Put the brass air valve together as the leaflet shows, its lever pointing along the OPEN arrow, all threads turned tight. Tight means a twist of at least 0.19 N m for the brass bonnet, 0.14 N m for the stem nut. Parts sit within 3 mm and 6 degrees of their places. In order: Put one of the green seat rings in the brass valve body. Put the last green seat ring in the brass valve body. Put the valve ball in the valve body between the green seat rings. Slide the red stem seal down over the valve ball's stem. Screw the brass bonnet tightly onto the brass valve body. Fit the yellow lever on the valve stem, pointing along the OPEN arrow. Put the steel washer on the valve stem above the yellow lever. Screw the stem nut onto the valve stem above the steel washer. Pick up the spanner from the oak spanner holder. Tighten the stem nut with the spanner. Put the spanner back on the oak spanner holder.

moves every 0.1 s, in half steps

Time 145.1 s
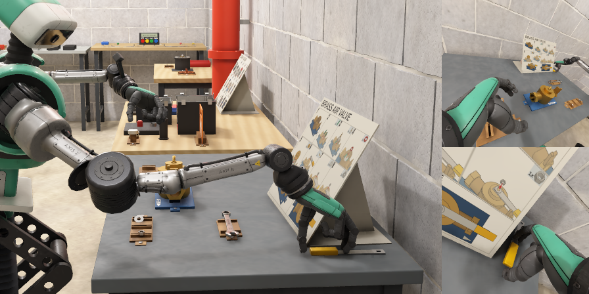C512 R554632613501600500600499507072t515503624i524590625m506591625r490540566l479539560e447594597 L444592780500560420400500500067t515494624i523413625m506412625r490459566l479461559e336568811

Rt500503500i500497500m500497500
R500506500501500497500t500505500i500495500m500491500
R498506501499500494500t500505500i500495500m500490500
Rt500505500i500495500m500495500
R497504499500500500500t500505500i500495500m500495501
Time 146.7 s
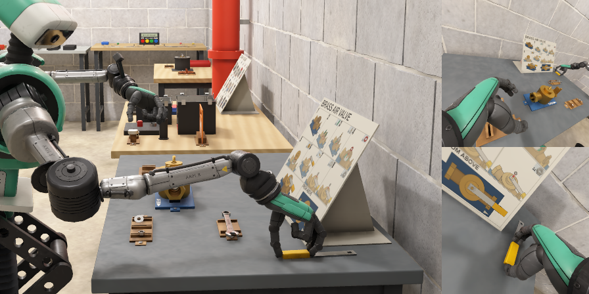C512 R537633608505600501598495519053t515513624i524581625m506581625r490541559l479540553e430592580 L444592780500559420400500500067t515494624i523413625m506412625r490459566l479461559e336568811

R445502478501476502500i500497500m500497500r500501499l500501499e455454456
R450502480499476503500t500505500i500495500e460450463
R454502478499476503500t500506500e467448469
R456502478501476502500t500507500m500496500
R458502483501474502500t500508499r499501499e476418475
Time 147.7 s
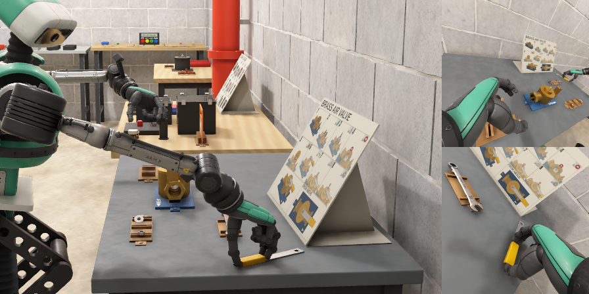C512 R514633600504600502582496557053t515513624i524581626m506581625r489542557l478542551e418555568 L444592780500559420400500500067t515494624i523413625m506412625r490459566l479461559e336568811

Rr500500501
R497502499i500497500m500497500
R497502499r500500501l500500501
Ri499497500r500500501
hold
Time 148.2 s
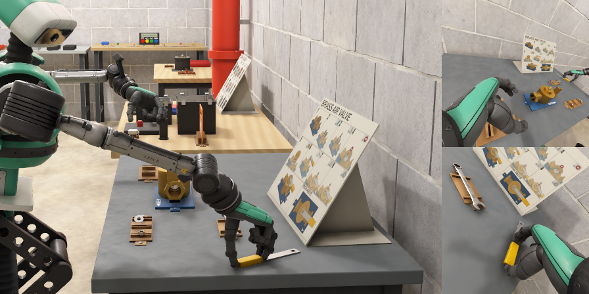C512 R514633599504600502582496557054t515512625i524581626m506581625r490542558l478541553e417554568 L444592780500560420400500500067t515494624i523413625m506412625r490459566l479461559e336568811

Re497512497
Rt500507499i500496499
Rr500500499e494518496
Rl501500499
Re497518497
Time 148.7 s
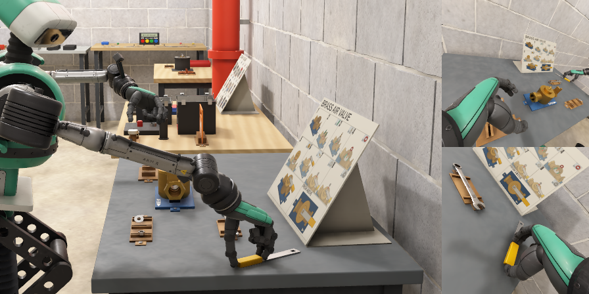C512 R514633599504600502582496557053t515512624i524580625m506581625r490542558l478541553e416557567 L444592780500559420400500500067t515494624i523413625m506412625r490459566l479461559e336568811

Rt501506500i500497500l501500500
R500498500t500504500i500498500m500498500e497518497
R500486500t500501500i500499500m500499500l500500501e495506498
R500474500501504502500t500499500i500501500m500501500l499500500
R500472500501518502500t500499500m500501500
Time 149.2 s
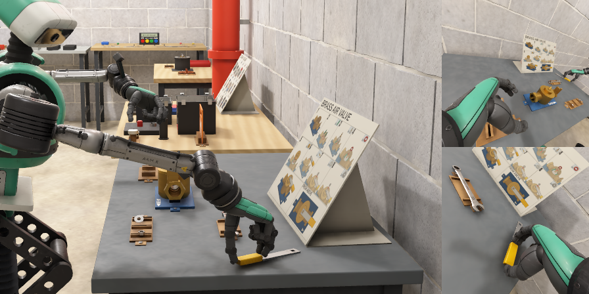C512 R514631599503600502582496557054t515512624i524581625m506581625r490542558l478541553e415559567 L444592780500560420400500500067t515494624i523413625m506412625r490459566l479461559e336568811

R503476501500532500500t500497500i500504500m500503500r500499502l500500501
R505486502501546502500i500503500m500503500r500498503l501499504
R505492502501556502500r500497504l501500503
R506496504501562502500r500498503l500500503
R506496504501564502500r500500502l500500502
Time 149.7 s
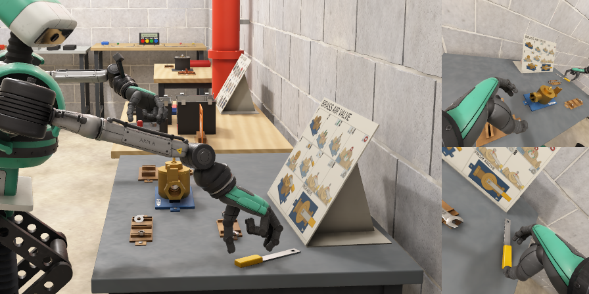C512 R515627599502600501599498517060t515509624i524584625m506584625r490539562l478541556e414553567 L444592780500560420400500500067t515494624i523413625m506412625r490459566l479461559e336568811

R506494504501564502500r500500502
R507494501501564502500
R507494501501564502500r500500502l501500501
R507496501500562500500
R505496502499562503500r500501501l500499501
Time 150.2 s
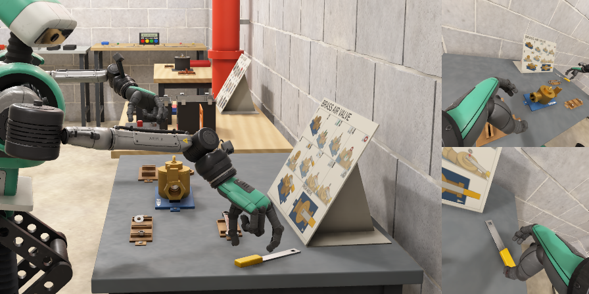C512 R516625600502600501591499459060t515509624i524584625m506584625r490539565l479540558e419565568 L444592780500560420400500500067t515494624i523413625m506412625r490459566l479461559e336568811

R504496505499562503500r500501501l500499501
R504498505501558502500r500501501e543578534
R503498503501548502500
R503498503499536503500
R502500504499524503500
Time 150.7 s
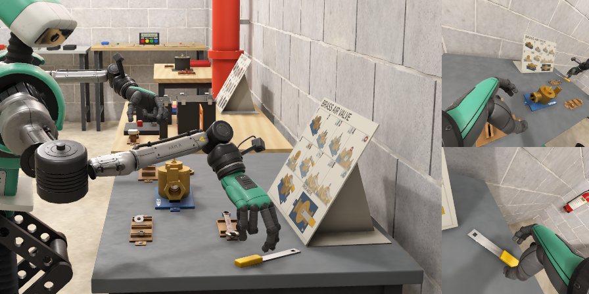C512 R518624601501600500562500422060t515509624i524584625m506584625r490540566l478539559e428584575 L444592780500560420400500500067t515494624i523413625m506412625r490459566l479461559e336568811

R501500502499512503500
R500500500500504500500
hold
R499498498500500500500
R500498500
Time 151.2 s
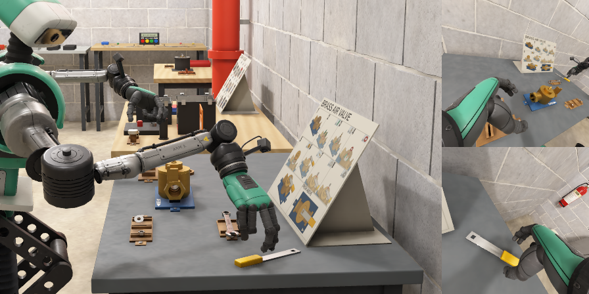C512 R518624601501600500557500418060t515509624i524584625m506584625r490540566l478539559e430585577 L444592780500560420400500500067t515494624i523413625m506412625r490459566l479461559e336568811

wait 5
R499500498
hold
hold
Rt500502500i500499500m500499500
R498502501t500505500i500495500m500495500
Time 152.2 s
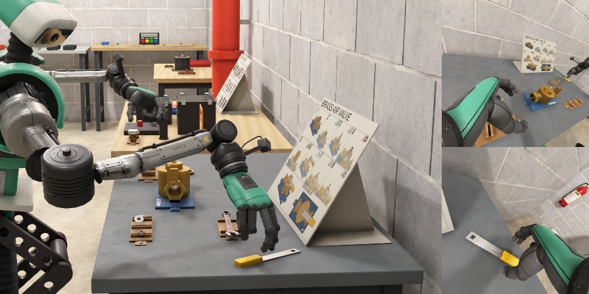C512 R518624601500600500557500418059t515510624i524584625m506584625r490540566l478539559e430585577 L444592780500560420400500500067t515494624i523413625m506412625r490459566l479461559e336568811

R498506501t500505500
R497508499t500505500i500495500m500495500
R497510499t500504500i500495500m500495500
R497514499t500504500i500495500m500495500
R497518499t500504500i500495500m500495500
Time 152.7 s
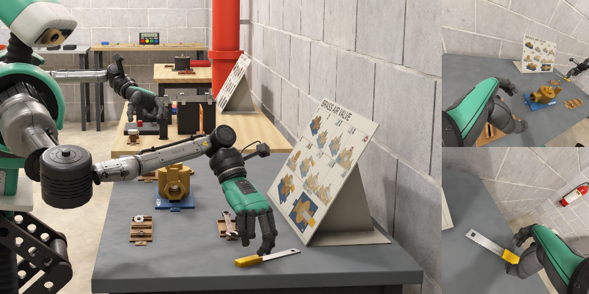C512 R517627601500600500557500418044t515516624i524576625m506576625r490540566l478539559e429586577 L444592780500560420400500500067t515494624i523413625m506412625r490459566l479461559e336568811

R497520499t500504500i500495500m500495500
R498526501t500504500i500495500m500495500
R500528500t499504500i500495500m500495500
R500518500t499504500i500495500m500495500
Rt500504500i500495500m500495500
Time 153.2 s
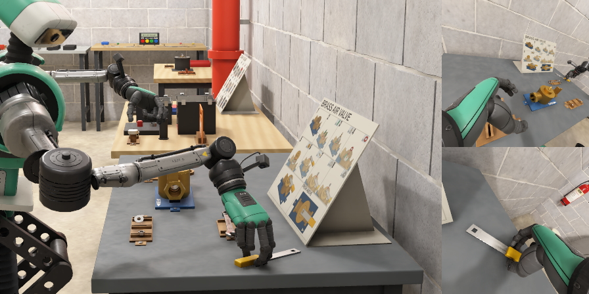C512 R517633600500600500557500418029t515523624i524567625m506567625r490540566l478539559e429587577 L444592780500560420400500500067t515494624i523413625m506412625r490459566l479461559e336568811

Rt500505500i500495500m500495500
Rt500505500i500495500m500495500
Rt500505500i500495500m500495500
Rt500505500i500495500m500495500
Rt500507498i499497499m500498499
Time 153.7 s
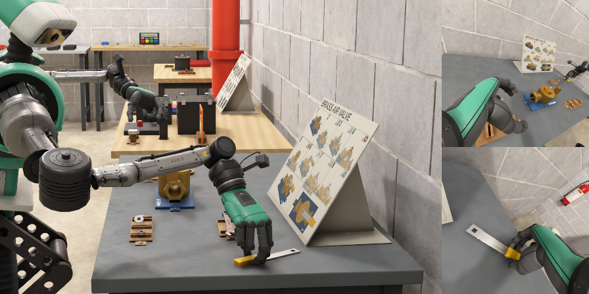C512 R517633600500600500557500418020t515526625i524561626m506561626r490540566l478539559e429587577 L444592780500560420400500500067t515494624i523413625m506412625r490459566l479461559e336568811

Rt502519494i498492497m500493496r500500498l501500498
Rt503529489i497487495m499488494r500500497
Rt503530488i498485494m499486493r500500497l501500497
Rt503530488i498484494m499485493r500500497
Rr500500497l500500498
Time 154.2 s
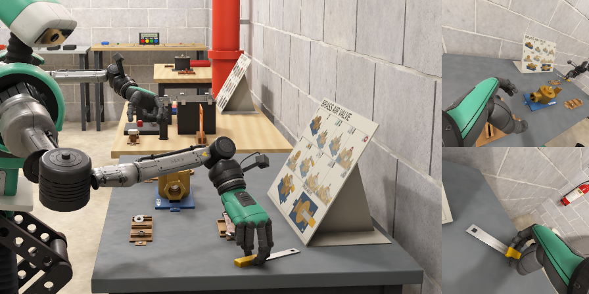C512 R517633600500600500557500418017t515529624i524561625m506561625r490540562l479539556e429587577 L444592780500560420400500500067t515494624i523413625m506412625r490459566l479461559e336568811

Rr500500497l500500498
R500500500r500500497l500501498
hold
R500498500r500501497l500501498
R498482501500498500500
R496464506500496500500
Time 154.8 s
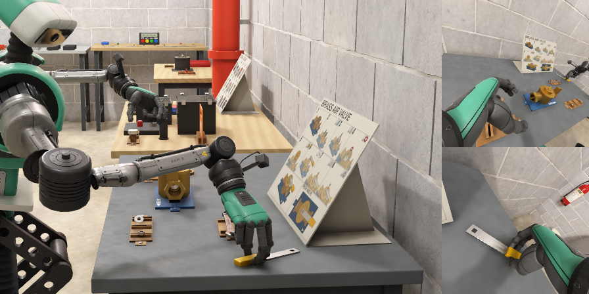C512 R517632601500600500558500418017t515529624i524561625m506561625r490541557l478541552e428587577 L444592780500560420400500500067t515494624i523413625m506412625r490459566l479461559e336568811

R488452523500490500500r500501499l500501498
R478448544502484499500
R467450564502476499500
R461456577502470499500r499502499
R459460583504468498500
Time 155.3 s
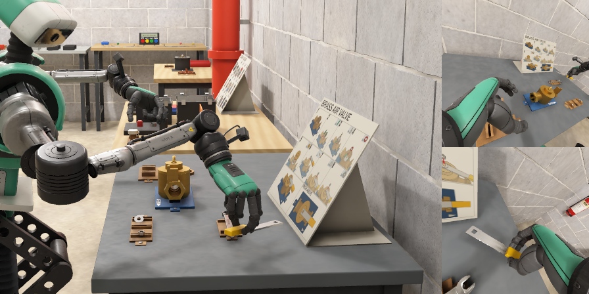C512 R510620614501600501571500430017t515529624i524561625m506561625r490542556l478542551e428583575 L444592780500560420400500500067t515494624i523413625m506412625r490459566l479461559e336568811

R459460583504468500500
R457458584503468501500e511498504
R457458584504468498500
R457460584504468498500
R459460583503468501500
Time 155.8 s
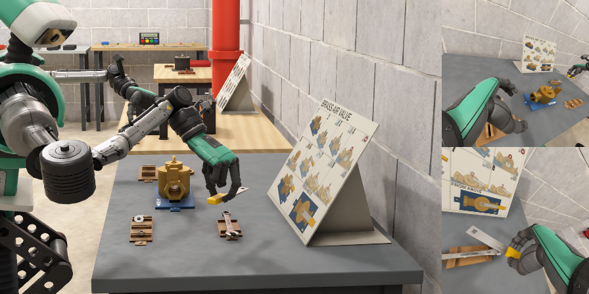C512 R500610634501600503587500451017t515529624i524561625m506561625r490543556l478542550e431584577 L444592780500560420400500500067t515494624i523413625m506412625r490459566l479461559e336568811

R459460583503468501500
R457462584504468498500
R456470586504470498500e537508536
R457476588503472501500e543488534
R457482588503474501500e545476533
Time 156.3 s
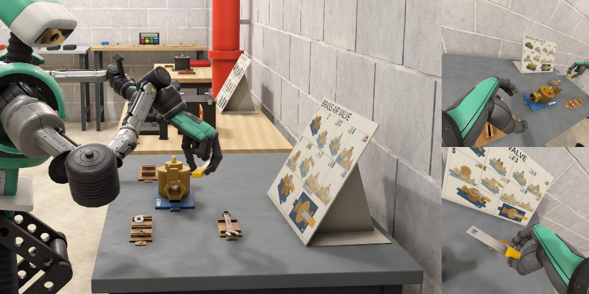C512 R488600659500600506598501481017t515529624i524561625m506561625r490543556l478542550e441586586 L444592780500560420400500500067t515494624i523413625m506412625r490459566l479461559e336568811

R455490589502474499500e545472533
R454496590502476499500e545480544
R455500589504480500500e544482551
R459502583504482500500e540476548
R464504572502482499500e533480547
